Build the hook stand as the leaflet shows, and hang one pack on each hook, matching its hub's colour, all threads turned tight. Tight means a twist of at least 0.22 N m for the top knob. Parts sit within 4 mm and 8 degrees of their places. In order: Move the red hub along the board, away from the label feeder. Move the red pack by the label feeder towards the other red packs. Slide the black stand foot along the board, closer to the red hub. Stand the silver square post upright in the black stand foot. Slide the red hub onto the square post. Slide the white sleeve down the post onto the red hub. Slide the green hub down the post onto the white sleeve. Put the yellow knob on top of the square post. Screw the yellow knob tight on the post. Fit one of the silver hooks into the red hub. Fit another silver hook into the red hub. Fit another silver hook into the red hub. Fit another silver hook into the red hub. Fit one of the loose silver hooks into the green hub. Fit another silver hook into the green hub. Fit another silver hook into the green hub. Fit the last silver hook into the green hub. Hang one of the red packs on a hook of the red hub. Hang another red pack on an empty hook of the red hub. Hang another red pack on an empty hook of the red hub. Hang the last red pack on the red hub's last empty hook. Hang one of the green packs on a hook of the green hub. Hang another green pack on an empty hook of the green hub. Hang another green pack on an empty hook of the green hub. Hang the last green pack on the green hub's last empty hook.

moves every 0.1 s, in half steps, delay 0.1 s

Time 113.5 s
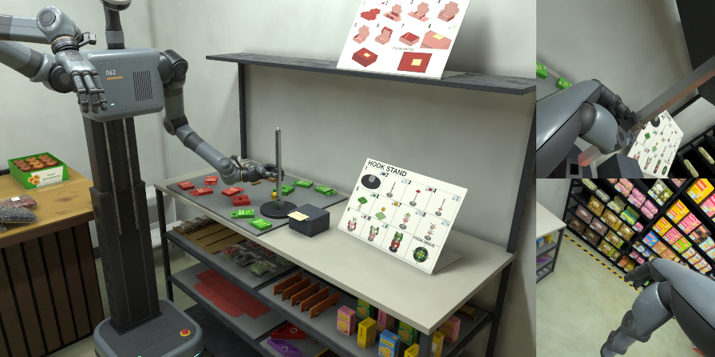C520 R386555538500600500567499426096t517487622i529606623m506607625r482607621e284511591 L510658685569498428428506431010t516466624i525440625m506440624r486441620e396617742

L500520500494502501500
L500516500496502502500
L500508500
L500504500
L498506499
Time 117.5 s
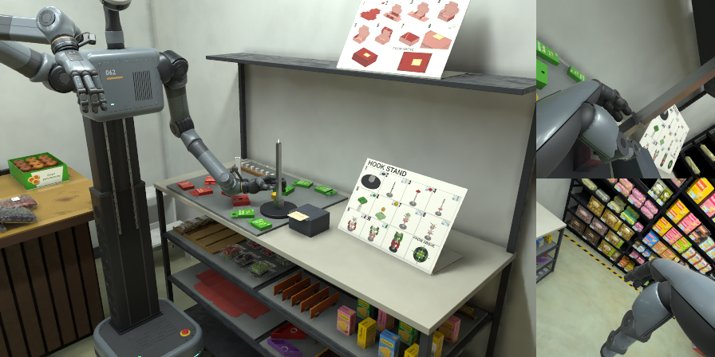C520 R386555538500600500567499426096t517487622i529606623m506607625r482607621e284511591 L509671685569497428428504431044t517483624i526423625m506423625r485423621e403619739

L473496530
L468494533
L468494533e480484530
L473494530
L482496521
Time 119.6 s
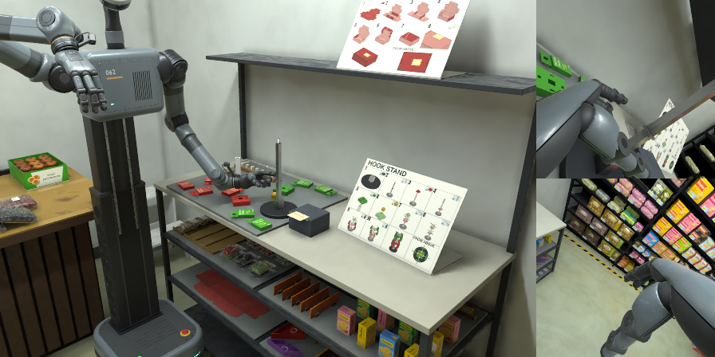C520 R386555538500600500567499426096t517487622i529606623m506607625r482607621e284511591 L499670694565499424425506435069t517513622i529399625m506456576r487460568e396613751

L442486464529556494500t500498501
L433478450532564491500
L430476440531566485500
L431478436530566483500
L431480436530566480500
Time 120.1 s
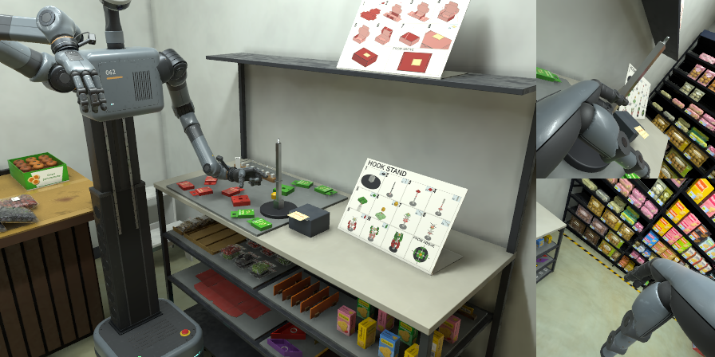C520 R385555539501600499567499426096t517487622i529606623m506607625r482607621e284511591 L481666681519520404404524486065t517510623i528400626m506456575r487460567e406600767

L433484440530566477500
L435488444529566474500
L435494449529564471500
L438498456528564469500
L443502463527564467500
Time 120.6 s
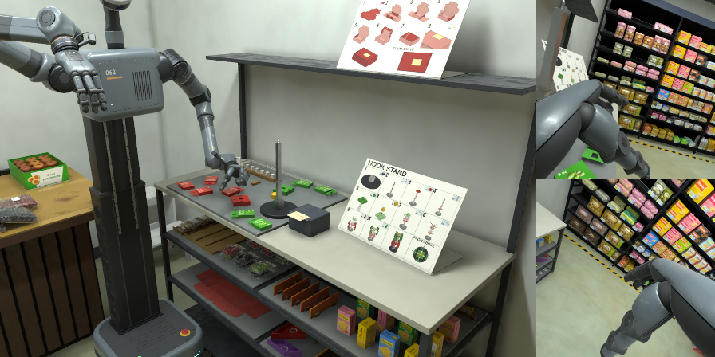C520 R386555539500600500567499426096t517487622i529606623m506607625r482607621e284511591 L461664667472548417422539549065t517510623i528400626m506456575r487460567e427589771

L445506469525562466500
L448512476525560463500
L453516483523560462500
L460518490523562462500
L465522497523562460500
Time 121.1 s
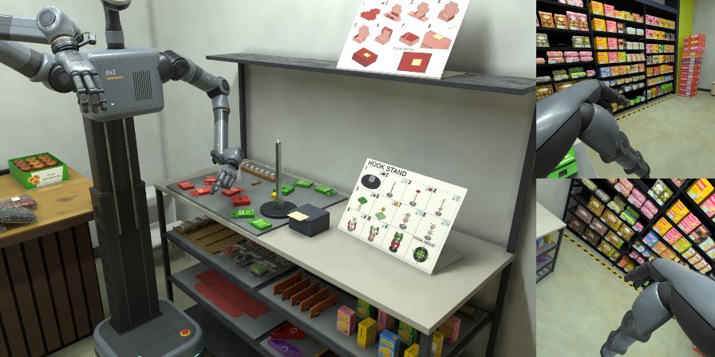C520 R386555538501600499567499426096t517487622i529606623m506607625r482607621e284511591 L446669662455576453476540589065t517510623i528400626m506456575r487460567e449580763

L470524503521560458500
L476524509520560460500
L481524516517562460500
L487526520515562459500
L494526525515562459500
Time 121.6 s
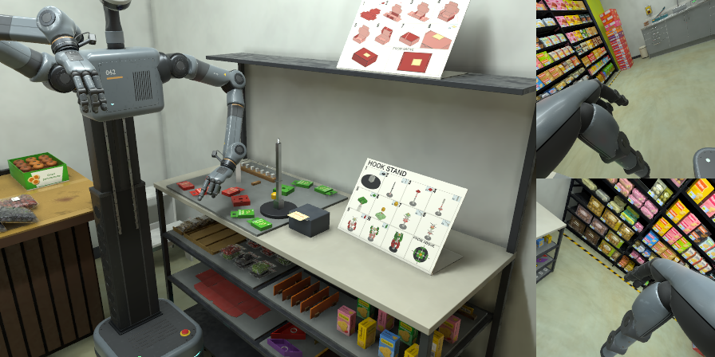C520 R386555538500600499567499426096t517487622i529606623m506607625r482607621e284511591 L440676666473596491540520590065t517510623i528400626m506456575r487460567e465572749

L500524530514562461500
L507522535515564464500
L510520537513566465500
L516518539512568467500
L521514543511568471500
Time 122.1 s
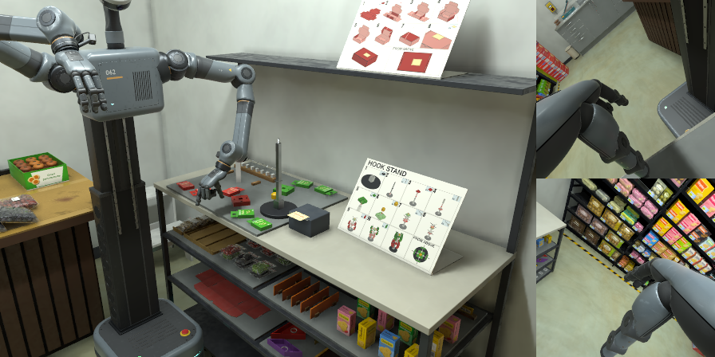C520 R386555538500600499567499426096t517487622i529606623m506607625r482607621e284511591 L441683676508599509584488552065t517510623i528400626m506456575r487460567e475564732

L527510545513570475500
L531508545515572476500
L535504546516572479500
L537502547516572485500
L537498547518572489500
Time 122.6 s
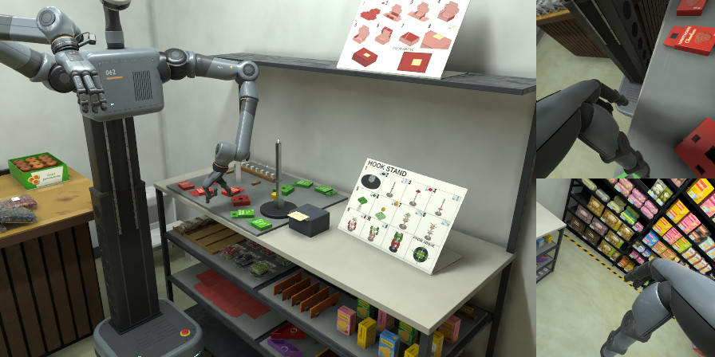C520 R386555538500600500567499426096t517487622i529606623m506607625r482607621e284511591 L450685688534594506594466489065t517510623i528400626m506456575r487460567e479561721

L540494547520572493500e506490465
L542494544524572498500e506492462
L545494543528570503500e505496464
L543494539531568505500
L539496534534566508500e500514470
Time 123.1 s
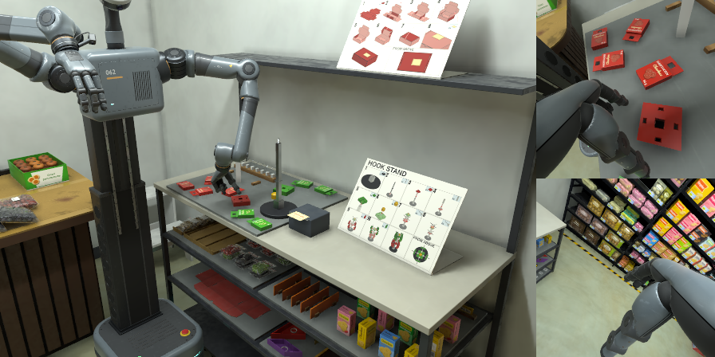C520 R386555538500600500567499426096t517487622i529606623m506607625r482607621e284511591 L460684701538593501565474429065t517510623i528400626m506456575r487460567e480559713

L531502525531556508500e497524478
L521508516525538506500
L511508506516522505500
hold
hold
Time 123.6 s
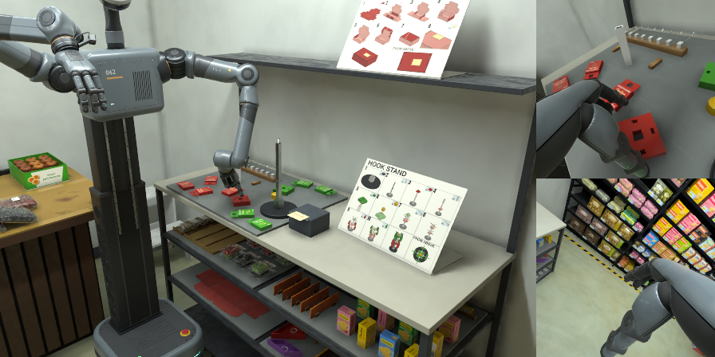C520 R386555538500600500567499426096t517487622i529606623m506607625r482607621e284511591 L466685706533594508535496406065t517510623i528400626m506456575r487460567e479564708

L500500500
hold
L500510500t500493501i500503500
L500524500i500503500
L502536501500502500500t500493500i500502499
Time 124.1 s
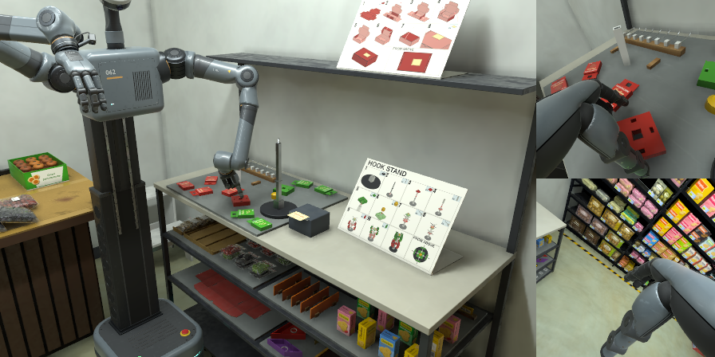C520 R386555539501600500567499426096t517487622i529606623m506607625r482607621e284511591 L466687706533594508535496406058t517505624i528405627m506456575r487460567e479566707

L502540501t500496500i500498499
L500536500t500496500i501496498
L497530500t500495500i501495498
L498520499i501491498
L500508500t500496500
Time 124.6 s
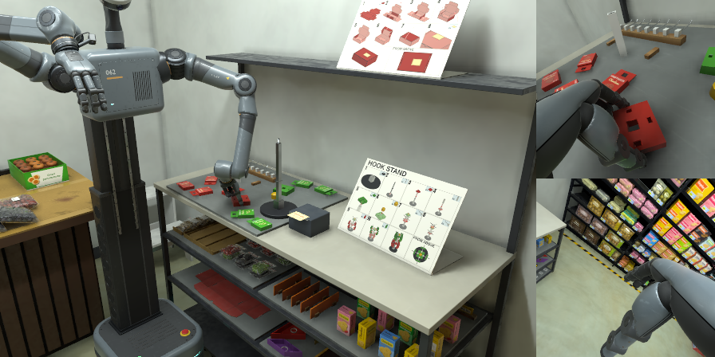C520 R386555538500600500567499426096t517487622i529606623m506607625r482607621e284511591 L466696707533594508534496406051t517498624i528405627m506456575r487460567e477573705

L500502500498500499500t500496500i501498499
Lt500487500i499512502m500500498r500500498
Lt501478500i499523503m500500497r500500497
Lt501475499i499521502
Lt502473498i499519500m500500497r500500497
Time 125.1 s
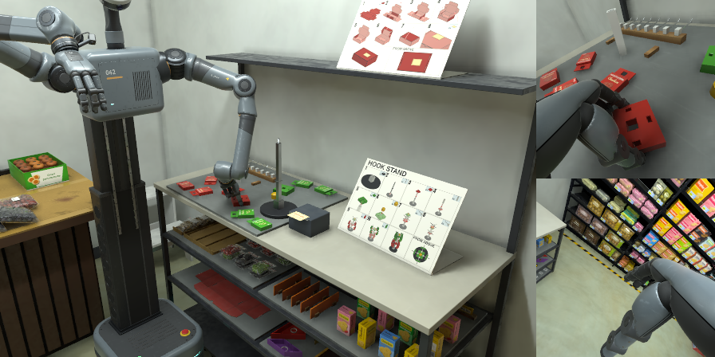C520 R385555538501600500567499426096t517487622i529606623m506607625r482607621e284511591 L466696707534594507534495406047t516497624i527410628m506456572r487460564e477573705

Lt503471498i499516500m500500497r500500497
L501494498i499515500m500500497
R502500501 L501476498t505472498i499515500m500500497r500500497
L502462501
L500454503t505472498i499516500m500500497r500500497
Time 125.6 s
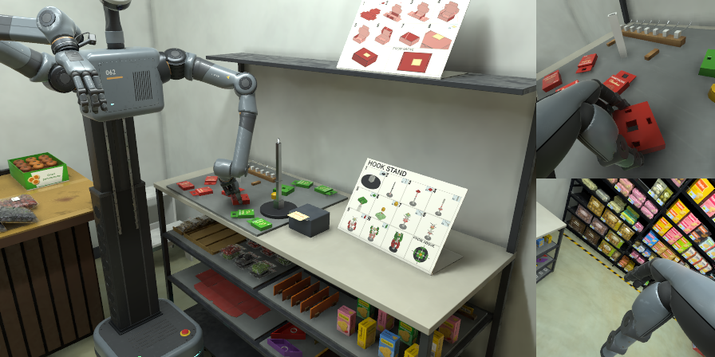C520 R386555538500600500567499426096t517487622i529606623m506607625r482607621e284511591 L466691706534594507534495406047t515496624i527410628m506456568r487460560e478569706

L500440500500502500500
L501420496498508499500i499516500m500500497r500499498
L503404490496512499500
L506396485494510498500e503426557
Re500500500 L512394481492508497500t505473498i499516500m500499498r500499499e495426564
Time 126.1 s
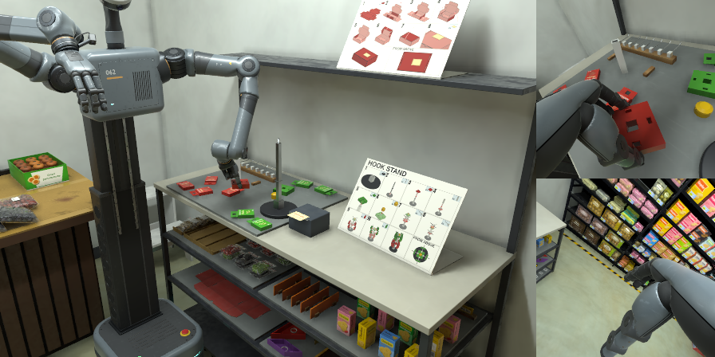C520 R386555538500600500567499426096t517487622i529606623m506607625r482607621e284511591 L467669704534594502527492404047t515496624i527410628m506456565r487459557e480551716

L516392479492508497500
L516392475492504497500
L520396470494500495500
L526400465495494494500
L533402459495488494500
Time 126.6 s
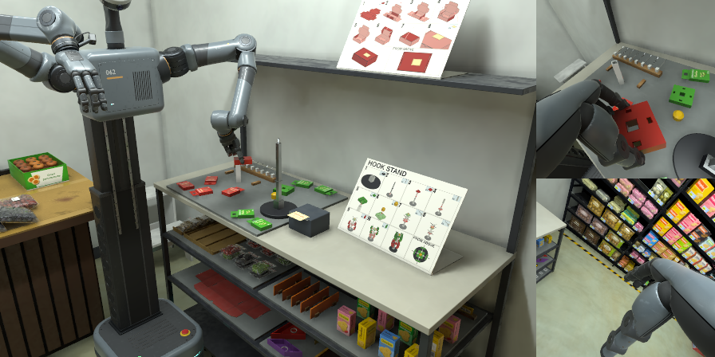C520 R386555539500600500567499426096t517487622i529606623m506607625r482607621e284511591 L472641697538592494525484405048t516496624i527410628m506455563r487458557e475534732

L544410451496480495500
L554420441500470497500
L562432434503460500500e511484458
L569442427508452503500e519490434
L574448428510448507500e519496424
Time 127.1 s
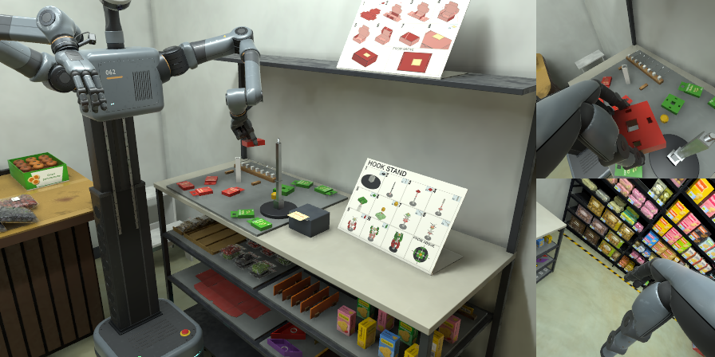C520 R385555539501600499567499426096t517487622i529606623m506607625r482607621e284511591 L485621684540592504549483414047t516496624i527410628m506455563r487458557e475529731

L574452438510448513500e516502425
L566462462508458513500
L550480493506474509500
L530494510502488504500
L513498510500496500500
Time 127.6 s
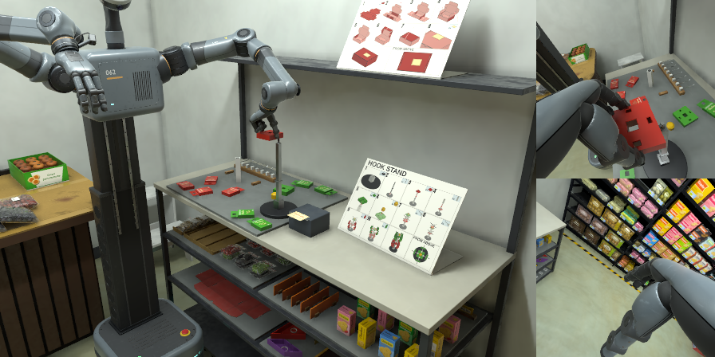C520 R386555538500600500567499426096t517487622i529606623m506607625r482607621e284511591 L501612674524594524578496437047t516496624i527410628m506455563r487458557e479530714

hold
hold
L498500499
L507502508
L522504524503502500500
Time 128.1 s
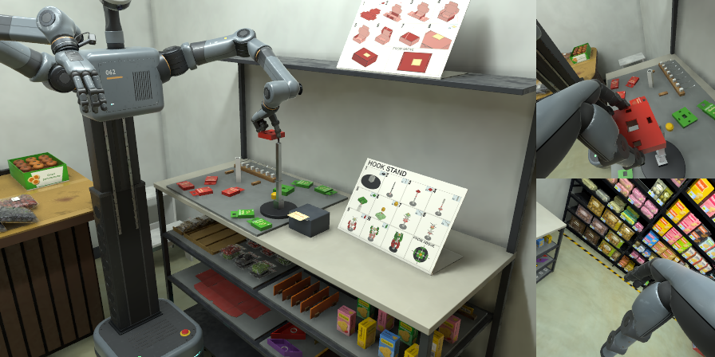C520 R386555538501600500567499426096t517487622i529606623m506607625r482607621e284511591 L502612674525594524578495438047t516496624i527410628m506455563r487458557e479530715

L531504535
L533504537503502502500
L524506528
L509512512t505472498i498515500r500499500
L500518500
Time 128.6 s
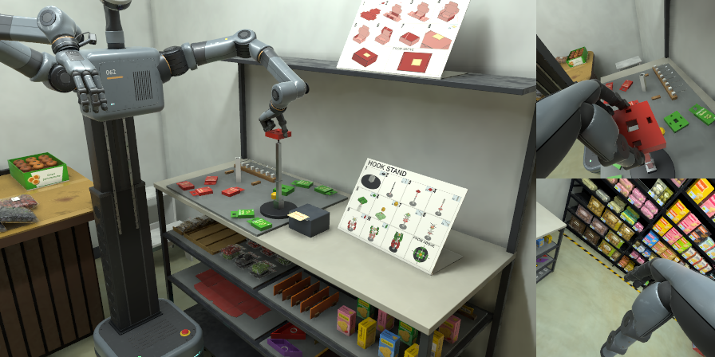C520 R386555539500600499567499426096t517487622i529606623m506607625r482607621e284511591 L509614683524594526577498437048t516496624i527410628m506455563r486458557e478531717

L500524497
L500526500
L499524502
L499520502
L500514500
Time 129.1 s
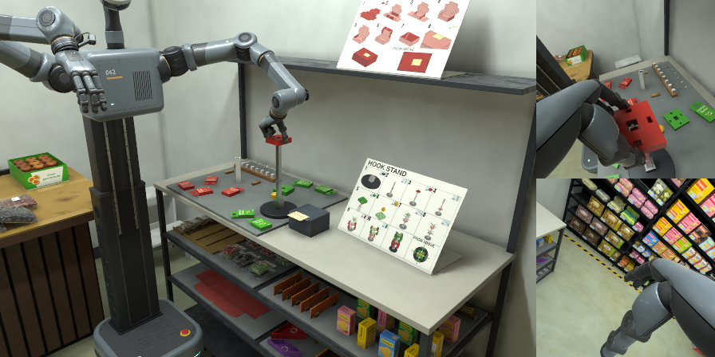C520 R386555539500600500567499426096t517487622i529606623m506607625r482607621e284511591 L509621682524594526577498436048t517496624i527410628m506455563r486457557e479534715

L498508499
L498502499
hold
hold
hold
L500518500
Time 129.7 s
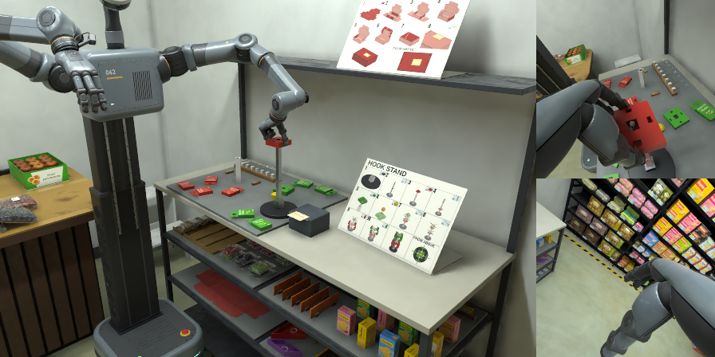C520 R386555538500600500567499426096t517487622i529606623m506607625r482607621e284511591 L509622682524594526577498436048t517496624i527410628m506455563r486457557e479535715

L500540500
L500560500
L500570500
L498574499e504534471
L498574499
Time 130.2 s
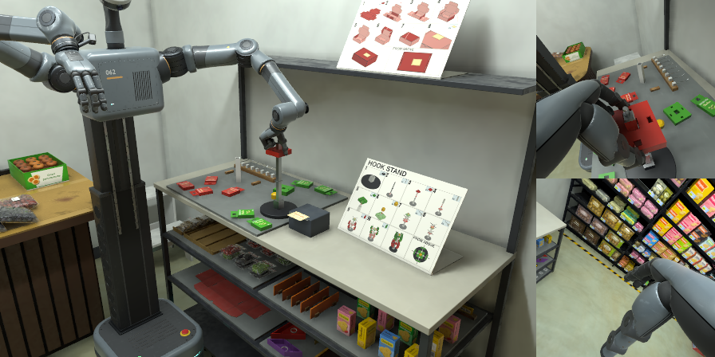C520 R386555538500600500567499426096t517487622i529606623m506607625r482607621e284511591 L509636682524594526577498437048t517496624i527410628m506455563r486457557e481543709

L500572500
L499572502
L497568500
L498560499
L500544500
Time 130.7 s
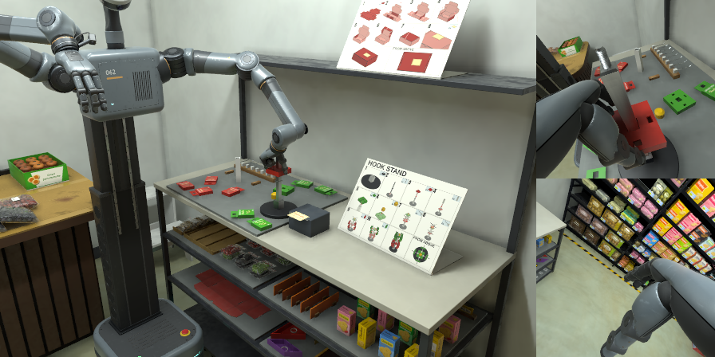C520 R386555539501600500567499426096t517487622i529606623m506607625r482607621e284511591 L509655682524594526577498436048t517496624i527410628m506455563r486457557e480555702

L500528500
L498512499t503472498i499514500
hold
hold
L502502501
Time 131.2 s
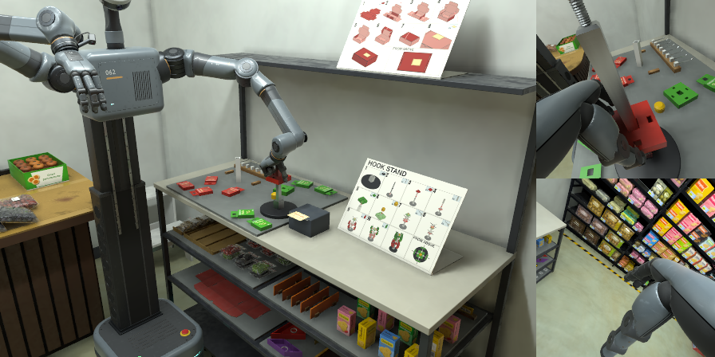C520 R385555539501600500567499426096t517487622i529606623m506607625r482607621e284511591 L509660682524593526577498436048t517496624i527410628m506455563r486457557e480557701

Lt502478499i499511501
Lt501493500i500503500
Lt500501500i500499500
hold
L498498499
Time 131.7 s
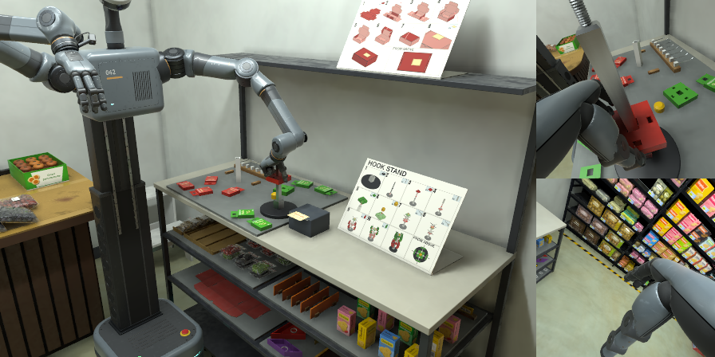C520 R385555539501600500567499426096t517487622i529606623m506607625r482607621e284511591 L509660682524593526577498436050t517498624i527409628m506455563r486457557e480557701

L493488492
L482474484
L470466473
L464464468m500500501
L469470472t500506500i500496499m500501505r500502504
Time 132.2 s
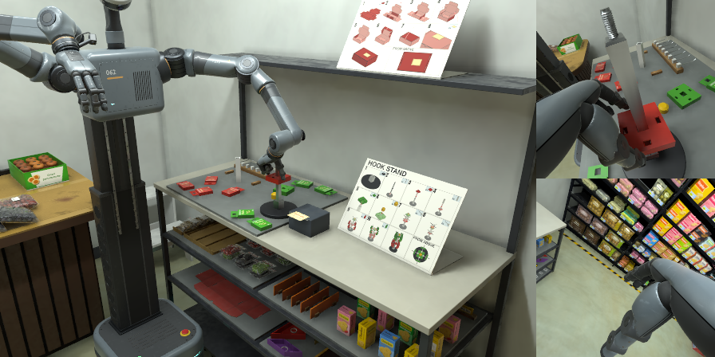C520 R386555539500600500567499426096t517487622i529606623m506607625r482607621e284511591 L504655678524594526577497436050t517498624i528409627m506455563r486457557e480553701

L478480479i501495499m500500506r500501505
L488492489i500495498m500500506r500501505
Lt500502500i500497498m500500506r500501506
Li500498498m500500505
Li500496498m500501504r500501504
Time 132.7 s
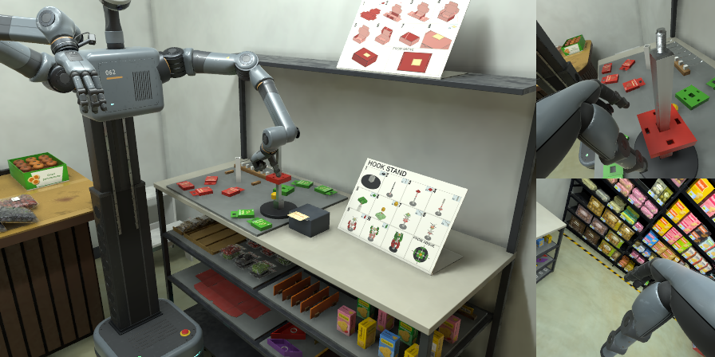C520 R386555538500600500567499426096t517487622i529606623m506607625r482607621e284511591 L500652674524594526577498436056t517504624i528406627m506456570r487459563e481551701

L496498505497500500500t500498500i501493498m500500503
L486490522488502506500t500492500i500499498
L473482543473502513500t500489500i500503498m500500501
L460478567460504520500t500490499
L448478586454504525500t500490500i499506499
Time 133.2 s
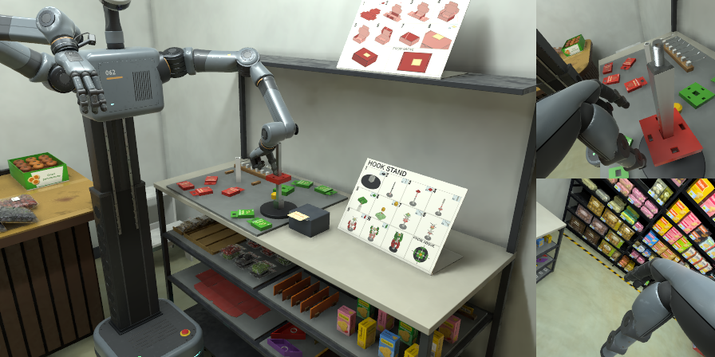C520 R386556538500600500567500426096t517487622i529606623m506607625r482607621e284511591 L496649679519597512576494436047t517496624i528409626m506456575r487460566e480544718

L444484595459502525500t500492500i499510500
L446492597466502519500t500496500i499511500
L448498593476502512500t500498500i500504500
L451502593486500505500t500499500i500504500
L452506594497502498500
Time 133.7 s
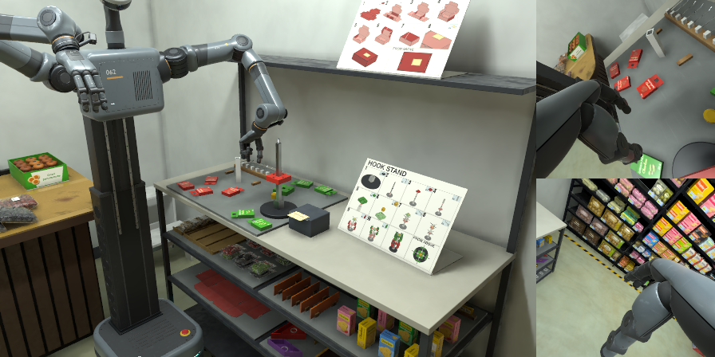C520 R386555539500600500567499426096t517487622i529606623m506607625r482607621e284511591 L481647704503598481576485437033t517487624i527419625m506456575r487460566e467534749

L456510597504502491500t500503500i500501500
L460512597512504484500t500496499i499506499m500500499
L464512598518506479500t500499500i500501500m500500499
L467512598523508475500t500496500i500504500
L468512596527510473500t500500501i500498500m500500501e472490521
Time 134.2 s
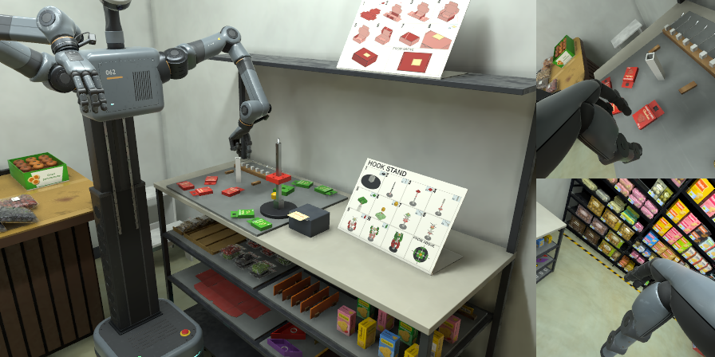C520 R386555539500600500567499426096t517487622i529606623m506607625r482607621e284511591 L470649730516598489571481433029t517485623i526424625m506456574r487460566e455528760

L472514599530514470500t500501500i500498500m500500501
L474514598530520470500t500501500
L475514601527528473500
L478518600524534478500
L481526596517540490500
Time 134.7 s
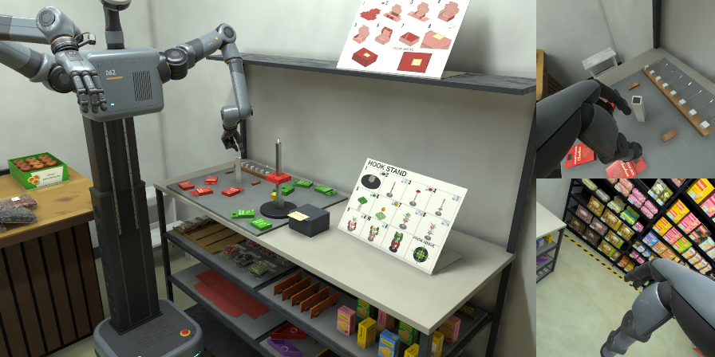C520 R386555538500600500567499426096t517487622i529606623m506607625r482607621e284511591 L463653757541591507552483416030t517486624i526422625m506456575r487460566e453527761

L482534584510538500500
L488536556506524505500
L497532528
L501520508
hold
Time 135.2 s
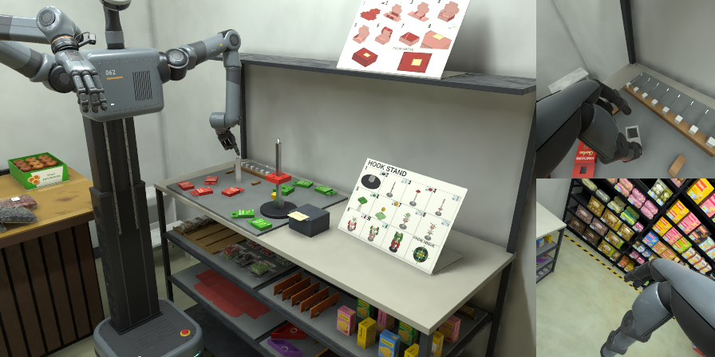C520 R386555539501600499567499426096t517487622i529606623m506607625r482607621e284511591 L460661773543590504532489406030t517486624i526422625m506456575r487460566e459533758

hold
hold
L500516500t500497500i500503500
L502532501498500499500t500494500i500505500
L503536500i500505500
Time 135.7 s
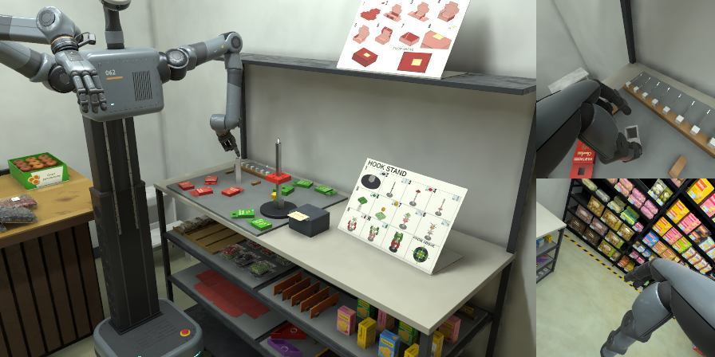C520 R385555539501600500567499426096t517487622i529606623m506607625r482607621e284511591 L460664773543590504532489406028t517485624i526423625m506456575r487460566e462537756

L503534500t500495500i500506500
L501532498t500496500i500506500
L498526499t500496500i500506500
L497514500t500496500i500506500
Lt500495500i500506500
